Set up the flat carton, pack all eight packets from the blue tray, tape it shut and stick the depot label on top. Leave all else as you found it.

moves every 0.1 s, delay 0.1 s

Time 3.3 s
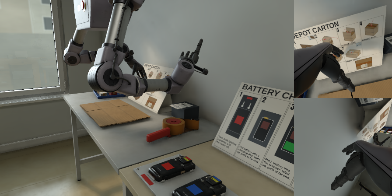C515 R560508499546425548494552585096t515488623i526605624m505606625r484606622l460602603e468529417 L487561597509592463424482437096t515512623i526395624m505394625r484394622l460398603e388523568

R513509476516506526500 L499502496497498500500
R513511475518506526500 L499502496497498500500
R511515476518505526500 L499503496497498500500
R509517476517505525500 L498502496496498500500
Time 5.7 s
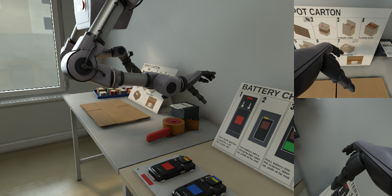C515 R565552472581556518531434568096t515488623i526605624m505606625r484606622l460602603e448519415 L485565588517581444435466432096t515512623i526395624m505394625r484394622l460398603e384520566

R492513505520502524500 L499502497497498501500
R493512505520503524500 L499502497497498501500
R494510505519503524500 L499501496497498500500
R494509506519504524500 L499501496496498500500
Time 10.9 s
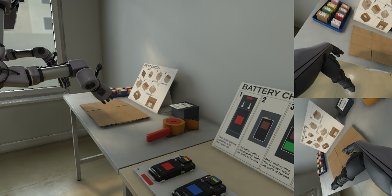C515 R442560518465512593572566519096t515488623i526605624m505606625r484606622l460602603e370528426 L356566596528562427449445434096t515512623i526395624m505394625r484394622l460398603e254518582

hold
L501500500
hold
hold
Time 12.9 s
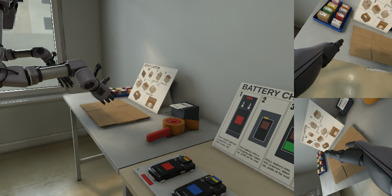C515 R441560518465512593572566519061t580560600i529635607m505638615r482628613l459609598e368528426 L355566596528562427449445434028t556396574i530360601m505347602r480355598l456380589e252518582

Rt480527485m500509491r499511489
Rt487509497r499505495 Lt497499500
R501500500t493504498l499503497 L501500501
R509504499499501503500r500501499l499502497 L516503508496495500500
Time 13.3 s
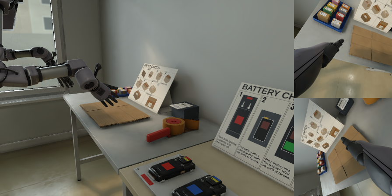C515 R441560518465512593572566519029t559602575i530640601m505653603r480645598l456620588e368528426 L355566596528562427449445434028t556396574i530360601m505347602r480355598l456381589e252518582

R520509498498502506500t500501499l499502497 L536508518492489499500t501500500
R528512497497502508500t499500500 L551510524488485499500
R529512497497502509500t499500500 L554509522488485499500
R527511496497502509500 L553509518487485499500t501500500
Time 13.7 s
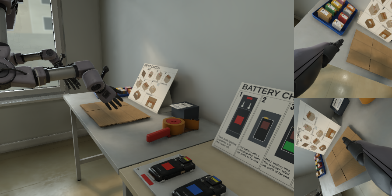C515 R449563517466512593567573515027t556604574i530640601m505653602r480645598l456622585e374528429 L370569603540553425458437434028t556396574i530360601m505347602r480355598l456381589e265526581

R528509496497503509500 L555508513486486499500
R529506496497503510500 L557505508486487499500
R528506497497503510500 L558503504485488499500t497499500
R526505497498503509500 L556500500485489499500t496499500
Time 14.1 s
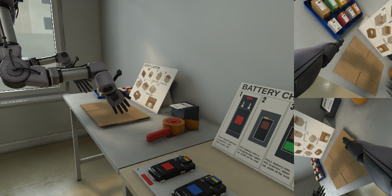C515 R461567516468510594556582510028t555604574i530640601m505653602r480645597l456622585e384528434 L394571608555536425469425441028t557397574i530360601m505347602r480355598l456381589e289534579

R521503497498503507500 L553498496485490499500t497499500
R518501497499502507500 L546496494487491500500t502501500
R516500497499502507500 L537495494489493500500t502501500
R512500499 L522495496493495501500
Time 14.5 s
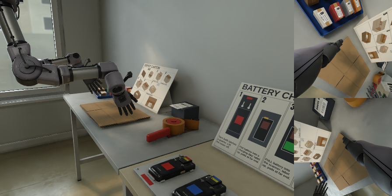C515 R470568514470509595547588507028t555604574i530640601m505653602r480645597l456622585e393527439 L415570607565520427475414455027t555396574i530360601m505347602r480355598l456381589e310536578

R505500500499501502500 L509498499
hold
hold
R501519501 L497517505
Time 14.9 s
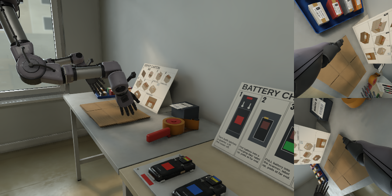C515 R472568514471509595544590506028t555604574i530640601m505653602r480645597l456622585e396526441 L419569606567517428477412458028t555396574i530360601m505347602r480355598l456381589e316535577

R501535502500499500500 L494534509
R500538503 L494538509
R500527502 L498527504
R501515500 L501515500
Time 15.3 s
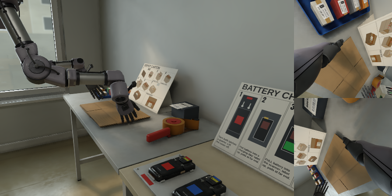C515 R472580515469508595544590507028t555604574i530640601m505653602r480645597l456622585e398527447 L417580609567517428477412458028t555396574i530360601m505347602r480355598l456380589e316535579

hold
hold
Rm500501499r500504495
R497502501r499505495 L498502497498500499500
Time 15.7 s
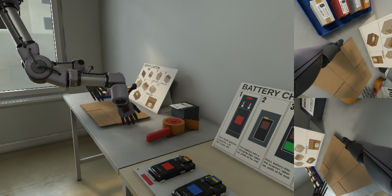C515 R473581515470510595545589505027t555604574i530640601m505652603r480641601l456622585e399527449 L418582609567518428477413457028t555396574i530360601m505347602r480359601l456380588e317534579

R493500508502500501500m500502498r499505494 L500500495495500497500r500496495
R488498515503500502500r499506493 L501498493492500495500
R487499518504500502500r500504495 L501498494488500493500r500496495
R489500515503500502500r500504495 L499498497485500492500
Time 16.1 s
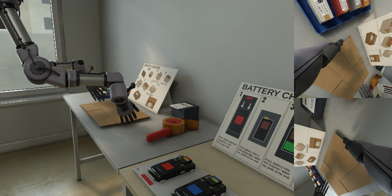C515 R470580519470508595544589506028t555604574i530640601m505654601r480645597l456622585e397528449 L418581608568511427474411462028t555396574i530360601m505347602r480356598l456380588e316534580

R490501513m500499501 L498499498484500492500
R489502514r500501498 L498501497485500492500
R490503512r500501499 L499503496487501493500r500499499
R490502511r500498503 L500504494488501494500
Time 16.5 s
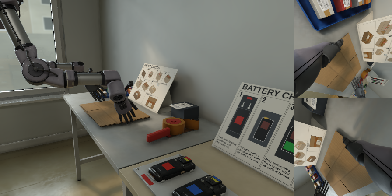C515 R469580522471511595546589503030t555604574i530640601m505658596r479650591l456622585e394530451 L418579609569494428466409475028t555396574i530360601m505346601r480352593l456380588e315533585

R491501508r500496506 L500504492490501495500r500500501
R492499507m500492509 Lm500501501r500501502
R494496505m500491511r501494508 L501504490r500502503
R495493504m500490513r501493509 L500504491r500503503
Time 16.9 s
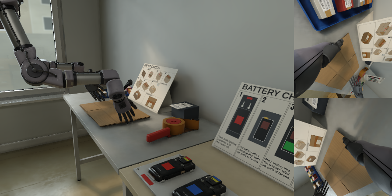C515 R468579523471512595546589503031t555604574i530640601m505660593r479652588l456622585e392530452 L417579610569491428465409478028t555396574i530360601m505346601r480352594l456380588e315533588

R497490502507499504500m500488515r501492511 L500504493r500503503
R498488501m500487515r501490513 L499503494494501497500
R497487502m500490512r501489514 Lr500503503l499498497
R495487505m500489513
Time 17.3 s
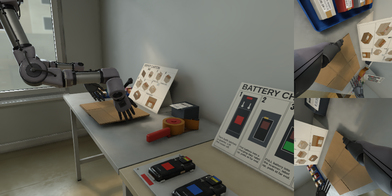C515 R468576522471510595546589504029t555604574i530640601m505657598r479649592l456622585e393530449 L417579611568490428464409479028t555396574i530360601m505347602r480353595l456380588e315532588

R492488511501498502500m500489512r501491511 L500502493
R490489516497498500500m500488513r501490511
R489488521495498499500m500487513r501490511 L500502494
R487488523494498499500m500488512 Lr500503504
